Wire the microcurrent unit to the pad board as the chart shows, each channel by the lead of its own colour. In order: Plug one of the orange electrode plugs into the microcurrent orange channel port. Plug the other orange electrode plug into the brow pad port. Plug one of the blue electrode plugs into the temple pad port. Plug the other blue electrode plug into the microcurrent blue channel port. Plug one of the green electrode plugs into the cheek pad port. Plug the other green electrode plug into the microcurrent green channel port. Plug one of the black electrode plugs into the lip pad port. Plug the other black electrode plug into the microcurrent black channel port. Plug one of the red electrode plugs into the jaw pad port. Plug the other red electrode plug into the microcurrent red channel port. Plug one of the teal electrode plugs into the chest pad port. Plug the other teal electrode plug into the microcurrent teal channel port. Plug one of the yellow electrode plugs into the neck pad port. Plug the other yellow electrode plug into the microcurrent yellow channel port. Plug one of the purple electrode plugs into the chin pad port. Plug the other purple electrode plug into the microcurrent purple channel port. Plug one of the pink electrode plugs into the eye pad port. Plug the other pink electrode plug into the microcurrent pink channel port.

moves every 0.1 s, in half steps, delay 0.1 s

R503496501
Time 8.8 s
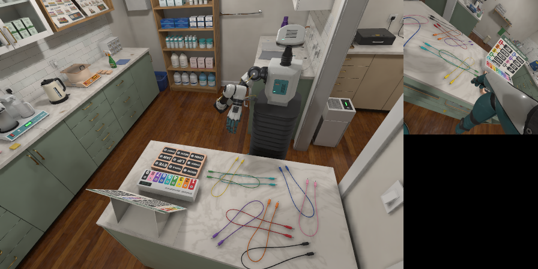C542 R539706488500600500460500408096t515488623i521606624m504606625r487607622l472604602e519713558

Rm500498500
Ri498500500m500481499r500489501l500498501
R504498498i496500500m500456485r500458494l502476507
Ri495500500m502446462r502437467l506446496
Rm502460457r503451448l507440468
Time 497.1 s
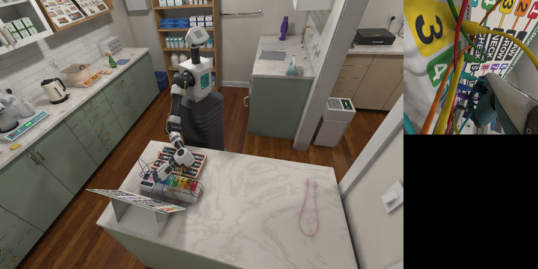C542 R410729414415547523473499404000t517538606i519553608m507545563r490543556l478542551e431714500

R504504503t502516491i503484489
R502512504t503517490
R503518505i504483488
R503520505
R502522504
hold
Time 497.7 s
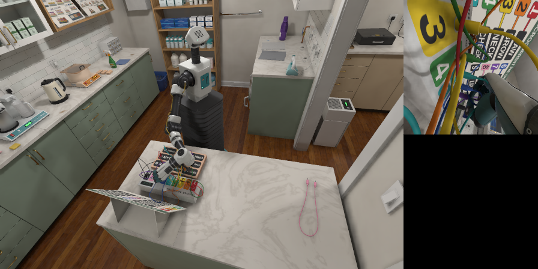C542 R410730414415548523473498404000t517538606i519553608m507545562r490543556l478542551e431714500

hold
R504514503
R504516503
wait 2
R503502501t502515491i503485490m500500501r500500501l501499501
R504506503t502507496i502494495m500500502r500498503l501498503
Rt501498500i500504498m500499506r500498506l501498506
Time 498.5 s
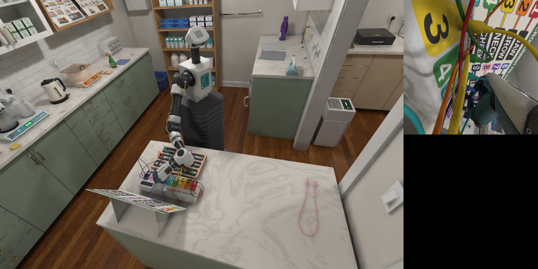C542 R410730414415548523474499404000t517538606i519553608m507545563r490543556l478542551e431714500

R506504503t500494501i499508499m500497509r500498508l501498507
Ri498509500m499499510l500499505
R505500502t500494501i498507501m499501509r500500504
Rt500498500i499502501l500500501
Rt500500499i500499500
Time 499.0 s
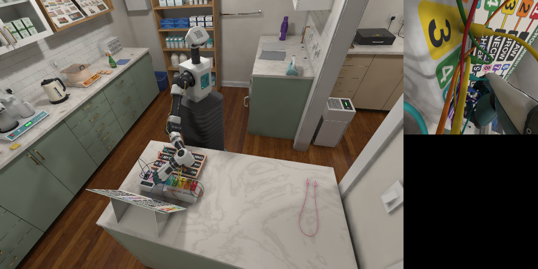C542 R411731414415548523474499404007t517531607i518563608m506543576r490540565l478539559e431714501

Rt500501500
hold
R499498503
R507490501m501500500
R521474497
R545454491500498500500m500500499
R567432486499496498500
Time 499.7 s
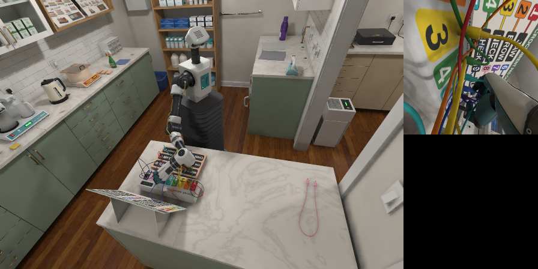C542 R413729413415548523474500404006t517532607i518562608m507544577r490540566l479539559e435714499

R586426487499492494500m500500498
R599432493498486485500t500501499
R607446500498478480500
R612458504500474475500
R612470509502472474500
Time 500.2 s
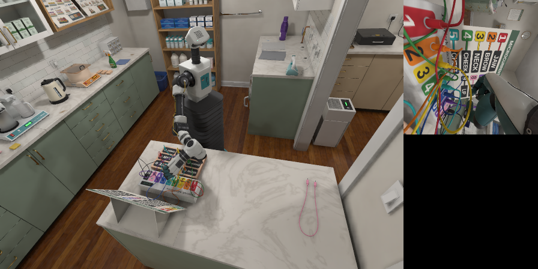C542 R435715411418556513485501401005t517533606i518562608m507544575r490540566l479539559e449712496

R615478510503470473500
R614492512506470474500
R614502512509470475500
R612512516512470475500
R611518519512468475500
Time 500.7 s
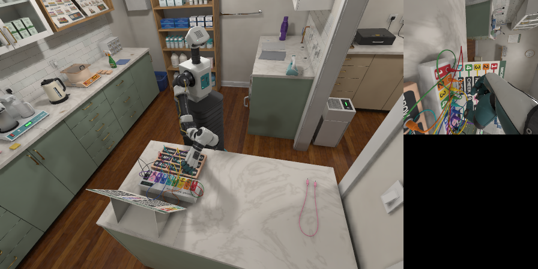C542 R463713412431572498510507401005t517533606i518562608m507544575r490540566l479539559e462713498

R609526520512468475500
R608530522512470477500
R606534526515472478500
R606536531515472478500
R602540533515474478500
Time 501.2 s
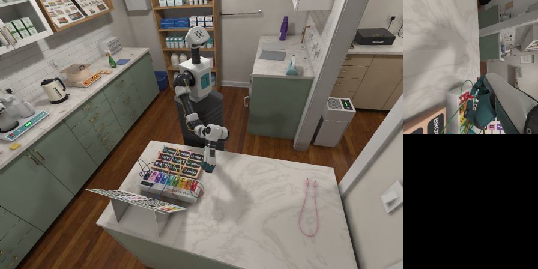C542 R489721417447584492536514408005t517533606i518562608m507544575r490540566l479539559e473714503

R602540535515474478500
R597542540515476478500
R597542543515476478500
R585538542514480483500
R564528533511484487500
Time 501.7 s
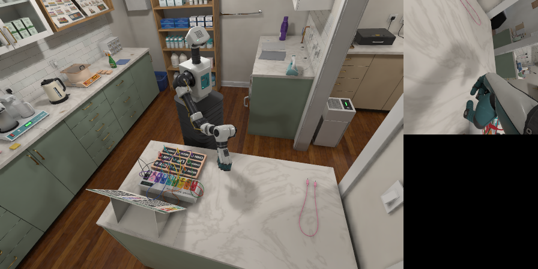C542 R515733427465593494558517420005t517533606i518562608m507544575r490540566l479539559e481716509

R539514522507492492500
hold
hold
R499496503
hold
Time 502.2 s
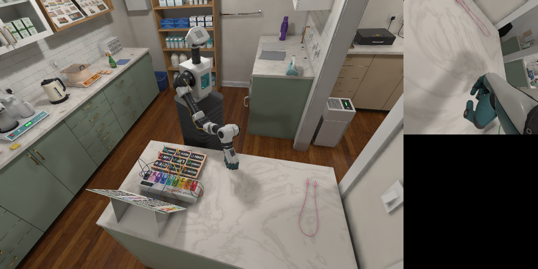C542 R521736429468595496561518423005t517533606i518562608m507544575r490540566l479539559e483716511

hold
B503501500
B509502500
B515503500
R504500500500498500500 B522503500
B528505500
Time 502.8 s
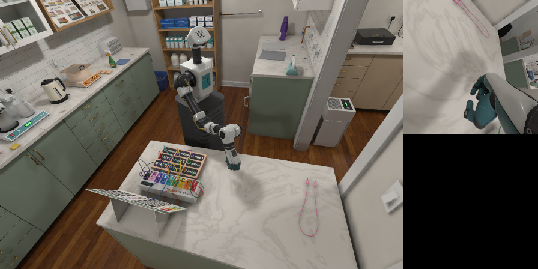C542 R525735426468595496562517423005t517533606i518562608m507544575r490540566l479539559e487716507

B533506500
B537507499
B542507499
R501496502 B545508500
B548509500
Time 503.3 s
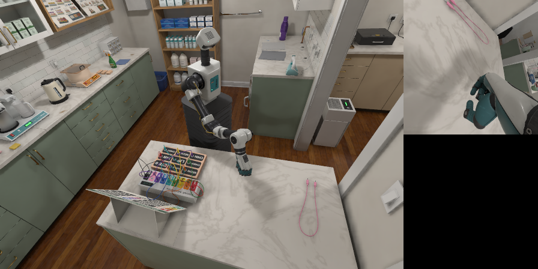C542 R541736414468595496562517423005t517533606i518562608m507544575r490540566l479539559e503716496

B550509500
B551509499
B550509500
B549509500
B547508500
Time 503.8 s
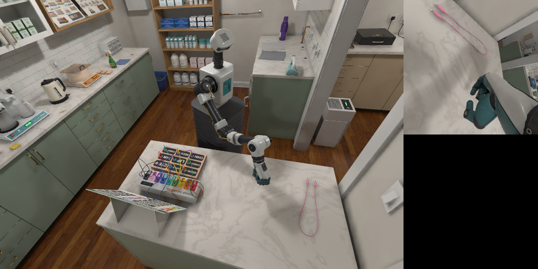C542 R563736399468595496562517423005t517533606i518562608m507544575r490540566l479539559e525716481

B544508499
B541508499
B537507500
B533506500
B527504500
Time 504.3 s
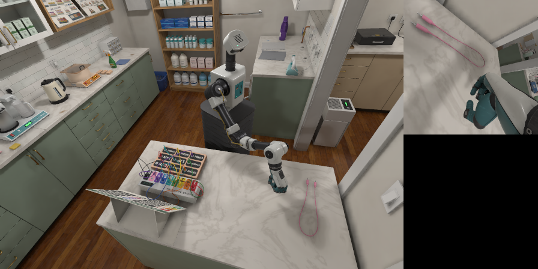C542 R580736387468595496562517423005t517533606i518562608m507544575r490540566l479539559e541717469

B521503500
B514502500
B508502500
hold
hold
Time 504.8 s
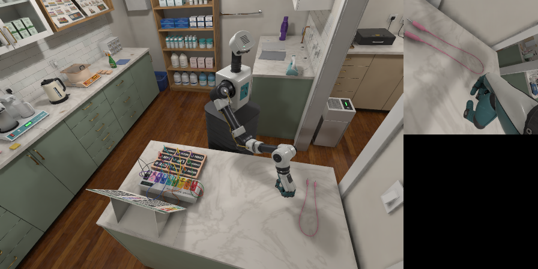C542 R585736383468595496562517423005t517533606i518562608m507544575r490540566l479539559e547717465

hold
hold
hold
hold
hold
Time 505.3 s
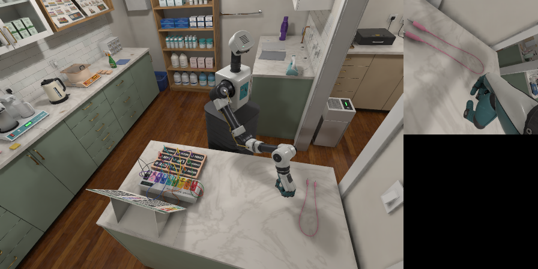C542 R585736383468595496562518423005t517533606i518562608m507544575r490540566l479539559e547716465

hold
R516490505502496495500
R539486504503490489500
R567480506503484480500
R586480512504478477500
R597488519504474475500
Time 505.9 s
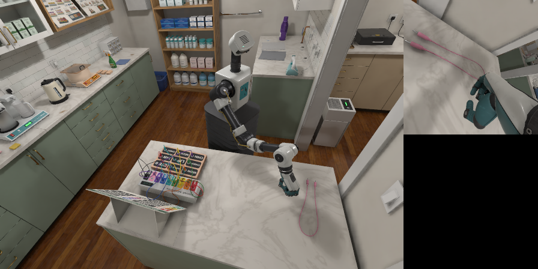C542 R596734384479598496570512430005t517533606i518562608m507544575r490540566l479539559e551714464

R601496526505474477500
R599510534506474478500
R597520540505476481500
R590532546506478485500
R583536548503480489500
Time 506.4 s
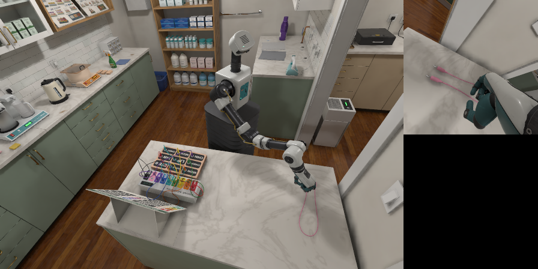C542 R618736391494600498583504445005t517533606i518562608m507544575r490540566l479539559e559710467

R567534543502484492500
R547528536501488493500
R527518524502492495500
R513510516
R507502508
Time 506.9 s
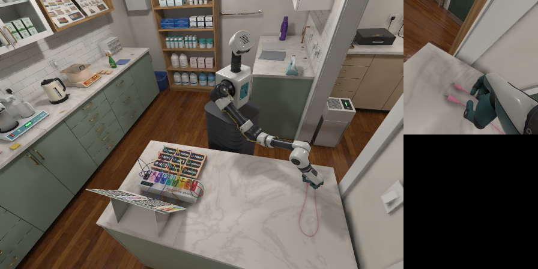C542 R631744399500600500589500454005t517533606i518562608m507544575r490540566l479539559e562710471

hold
hold
hold
R497510511496494493500
R494526517493488488500
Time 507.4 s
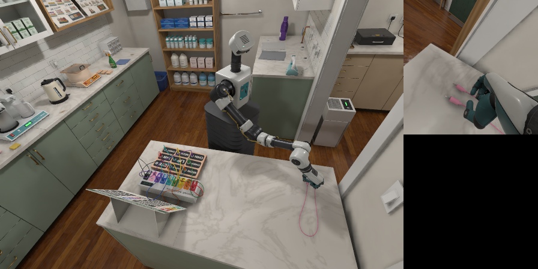C542 R631745399501600499589499455005t517533606i518562608m507544575r490540566l479539559e562711472

R490540519493486488500
R493536513495490491500
R498530508
R500522504
hold
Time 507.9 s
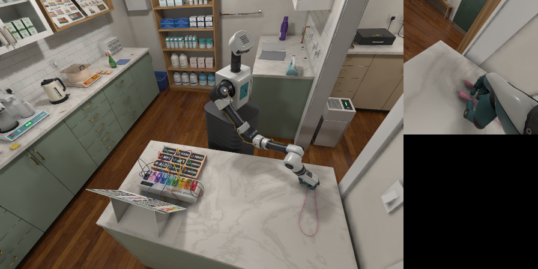C542 R630754402508600497592492462005t517533606i518562608m507544575r490540566l479539559e557717474

R499502503
hold
hold
Rt500504500i500495500
hold
Ri500495500
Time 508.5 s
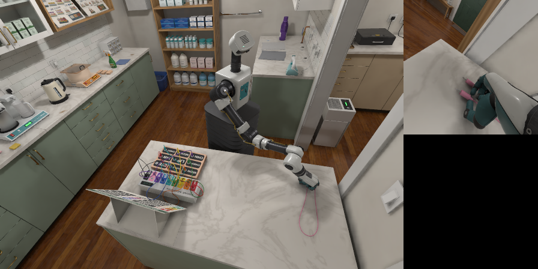C542 R630754402508600497592492462002t517535606i518559608m507544575r490540566l479539559e557717474

Rt500502500i500495500
Ri500495500
Rt500497500i500499500
Rt501501498i501497498m500500499r500500499l500500499
Rt501506495i501494495m500500497r500500497l501500497
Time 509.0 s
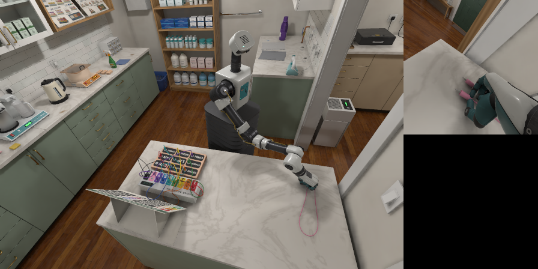C542 R630754402508600497592492462000t517535606i519555608m507544575r490540566l479539559e557717474

Rt501510495i502491494
Rt501508496m500500497r500500497l501501497
Rt501506498i501494498m500500497r500500497
Rt500504499i500496499m500500497l500500498
Rm500500497r500500497l500500498
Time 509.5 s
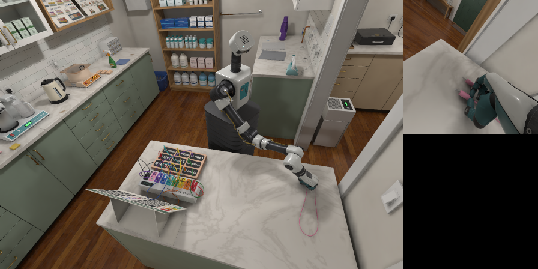C542 R630754402508600497592492462000t518537605i520553607m507544570r490540561l479540555e557717474

Rt500505498i500495498m500500497l500500498
Rm500500497r500501497l500501498
R499494503
R499474503i501495497m500500497r500501498l500501498
R498448501499498498500
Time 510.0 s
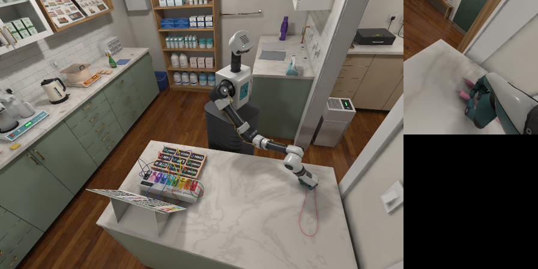C542 R630754402508600497592492462000t517537606i519553608m507544566r490541558l478541552e557717474

R496418493497490495500
R494400485493480492500m500501499r500501499l500501499
R491392480491472487500t501506497i501494497
R488396482488466486500i501495497r499502499
R487402484487462484500t501507497i501494496
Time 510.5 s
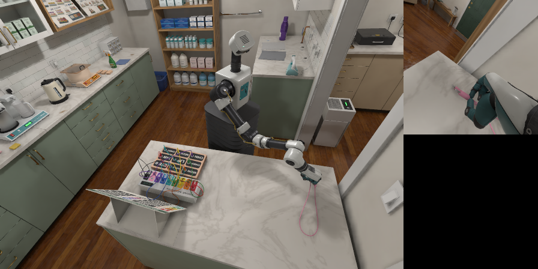C542 R629732398516598493596483478000t518537606i519553608m507545563r490542556l478542550e555713467

R488404491484462484500t501508496i502493495
R488406495483464482500t501510495i502491494
R489410501482466480500t501511495i502490494
R489412506482466480500t501512494i501489493
R490416510482466480500t502512493
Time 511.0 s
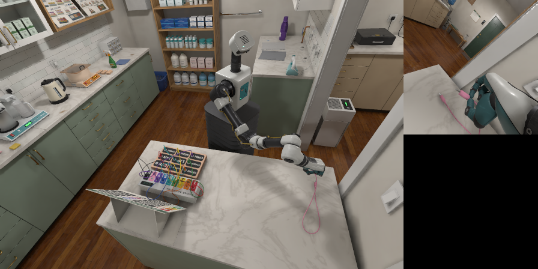C542 R627712396531594487595469507000t517538606i519553608m507545563r490543556l478542550e550707458

R491418516482466480500t502512493i503488492
R491424521482468480500
R493438520484474484500
R495456516489482488500
R497478511t501509496i502491495
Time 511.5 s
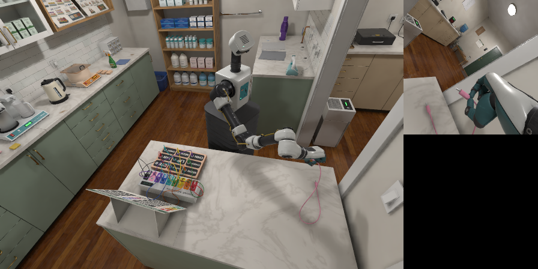C542 R625695399548586484584459535000t518538606i519553608m507545563r490543556l478542550e546704452

R501490506498496496500t500506498i501494497m500500499
hold
Rt501506497
hold
hold
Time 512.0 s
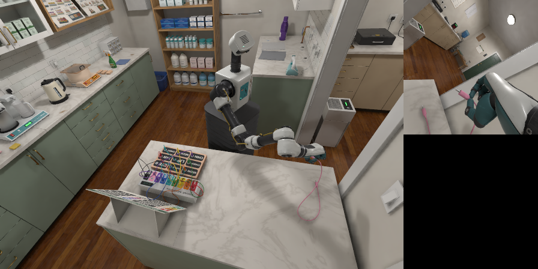C542 R626694400551585484582458538000t517537607i519553609m507545562r490543556l478542550e545704452

hold
B496497496
B490492489
B481486481
B473480473
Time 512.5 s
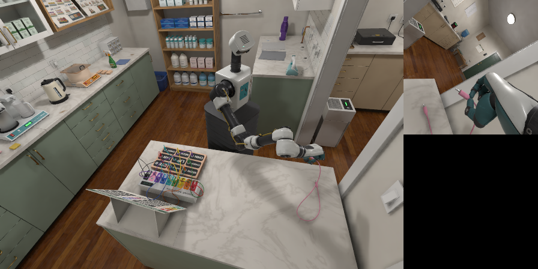C542 R621694399550585483583458536000t517537607i519553609m507545562r490543556l478542550e537704453

B467476466
B463473461
B461472460
B460472460
B462473461
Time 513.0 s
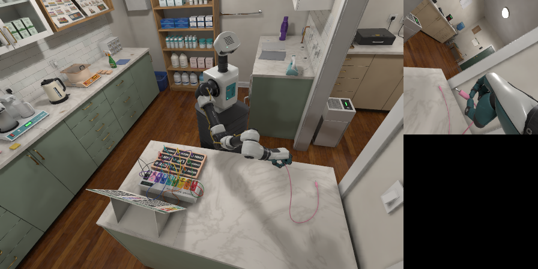C542 R577694394548584476587458525000t517537607i519553609m507545562r490543556l478542550e502704459

B466476465
B472479470
R504498503 B479484478
B487490486
B494495494
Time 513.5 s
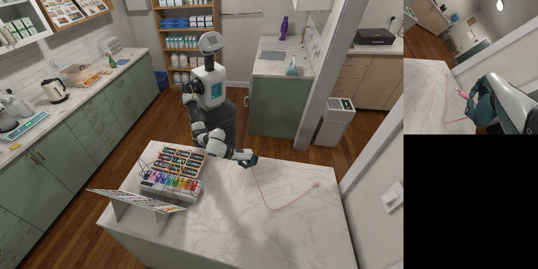C542 R542693396545584471589457516000t517537607i519553609m507545562r490543556l478542550e478704466

B496495494
B492490489
B486482481
B480475474
B475470468
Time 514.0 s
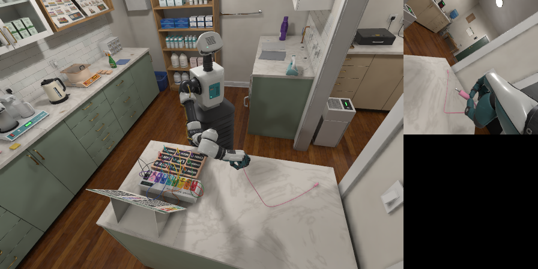C542 R526694395543585469590458511000t517537607i519553609m507545562r490543556l478542550e463704469

B473467465
B471465462
B471464461
B472466462
B474469466
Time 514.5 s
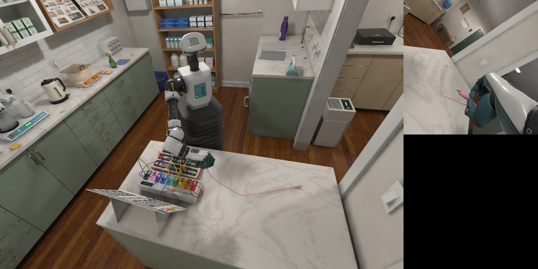C542 R484694397540585464591458500000t517537607i519553609m507545562r490543556l478542550e430704479

B477473471
B482478476
B488484483
B494491491
hold
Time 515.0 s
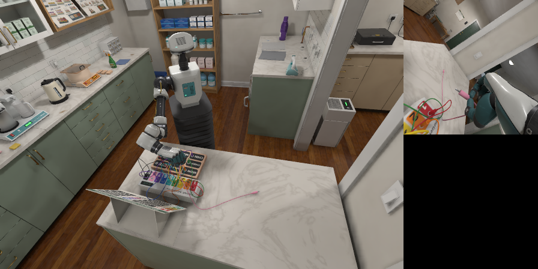C542 R455693402536584461590458492000t517537607i519553609m507545562r490543556l478542550e411704487

hold
hold
hold
hold
R498496505
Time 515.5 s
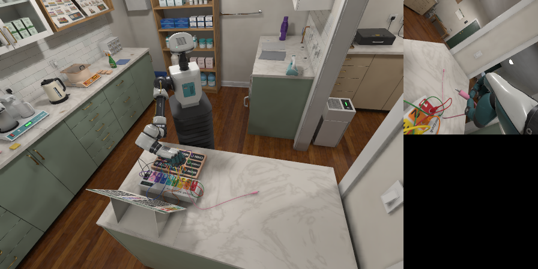C542 R455694402536585461590458492000t517537607i519553609m507545562r490543556l478542550e411704487

hold
R516502496499496498500
R531512485498492496500
R541526480492482493500
R542536481484474491500
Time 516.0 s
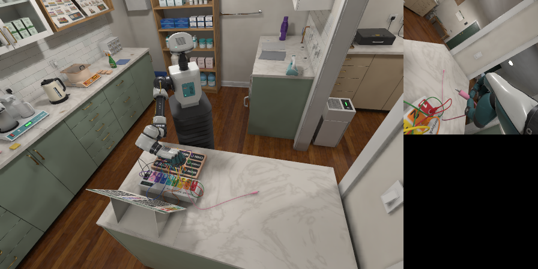C542 R458696400539584461590456496000t517537607i519553609m507545562r490543556l478542550e414702486

R517532493475472491500
R481522511469472494500t501508496i502492495m500500501
R444506531468476500500t501509495i502491494
R426494548466476505500t501510494i502490493
R423486563467476511500t501512494i500489493
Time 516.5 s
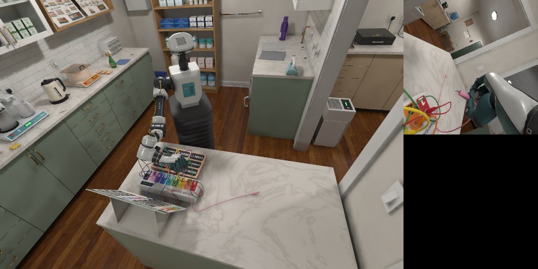C542 R456701401551573454586455525000t518537607i520553608m507545563r490543556l478542550e404705488

R427484575471474514500t502513493i502488492
R434488582473472517500t502513492i503487491
R440494586477470520500
R448502588478470522500
R453508588481470520500
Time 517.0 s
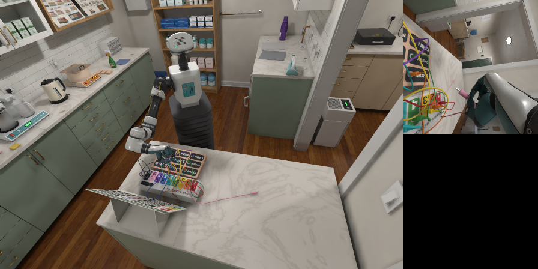C542 R438699420553568449581478554000t518538607i519553608m507545563r490543556l478542550e383708497

R455518589483468519500
R456526586486464519500
R454536582486462517500
R449546581487462514500
R438558571489464506500
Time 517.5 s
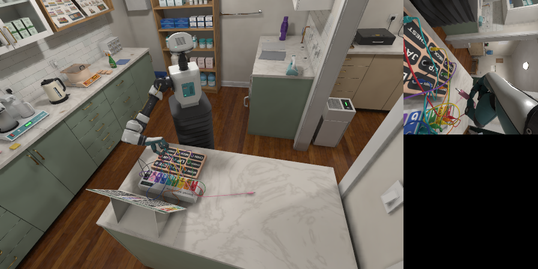C542 R427707440557568455564497577000t518538607i519553608m507545563r490543556l478542550e365706509

R431564557490468499500
R432562533491476491500
R442550516492486490500
R461534503495494491500
R479518500t501509495i502490494
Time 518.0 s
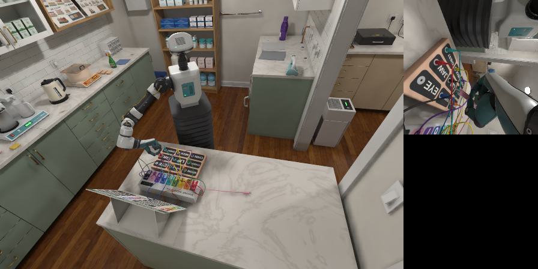C542 R414719448568563461550500587000t518538607i519553608m507545563r490543556l478542550e353700519

R491506500499500498500t501506497i502493496m500500499
R498500501i501493496
hold
hold
hold
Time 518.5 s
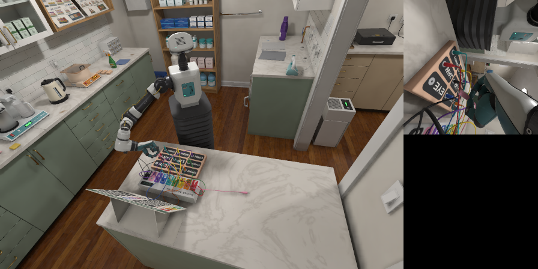C542 R411721447569561461550500587000t518537607i519553609m507545562r490543556l478542550e352700519

R500510504
R497526506
R496546509
R497554506
R500546504
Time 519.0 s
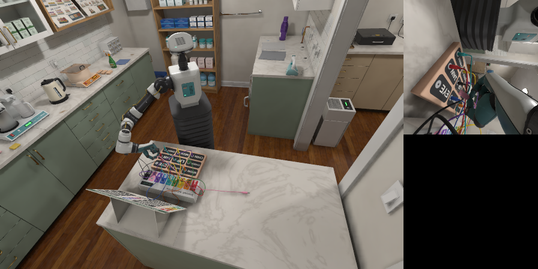C542 R411729448569561461550500587000t518537607i519553609m507545562r490543556l478542550e353703521

R502528504
R502510504
hold
hold
hold
R498502501496500493500
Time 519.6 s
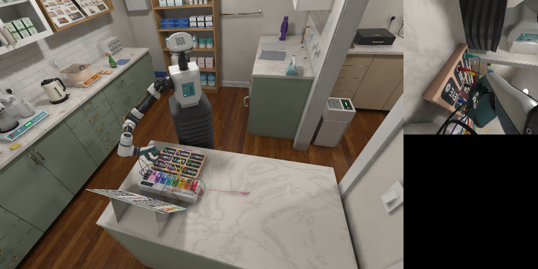C542 R411733448569561461550500587000t518537607i519553609m507545562r490543556l478542550e354705522

R496506500491500487500
R496510500491500487500
R498510501494500489500
R503508501497500495500
R508510502
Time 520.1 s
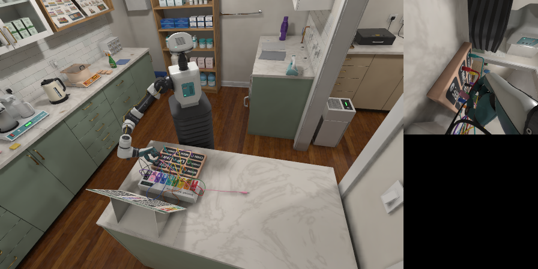C542 R410735448574553458550500587000t518537607i519553609m507545562r490543556l478542550e354705523

R510510501
R511508503
R507506501
R504506503t501508496i502492495m500500501
R501504502t501509495i502491494
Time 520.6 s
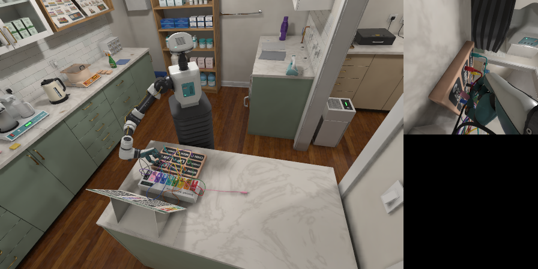C542 R412737448574553458550500587000t517537607i519553609m507545562r490543556l478542550e355707523

Rt502510494i502489493
Rt502512493i501488492
Rt502513492i501487491
hold
hold
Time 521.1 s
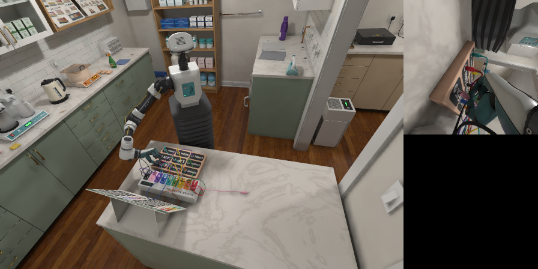C542 R412737448574553458550500587000t517538607i520553609m507545563r490543556l478542550e355707523

hold
hold
R495502503
R493500504
R491500505
R488500507
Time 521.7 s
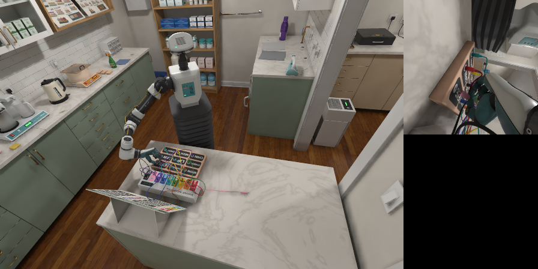C542 R411737448574553458550500587000t517538607i520553609m507545563r490543556l478542550e355706524

R483496507499500498500
R478494510498500496500
R473496513497500495500
R470498516495500496500
R473498517494500494500t503512493i502488492
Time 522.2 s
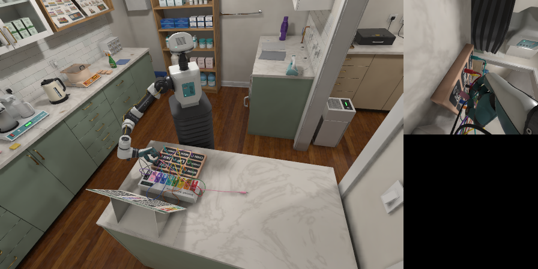C542 R407736450576549457550500587000t517538607i520553609m507545563r490543556l478542550e350702526

R474502515t503513492i502486491
R481504511499500498500
R488506507t503514492i503486490
R493506504
hold
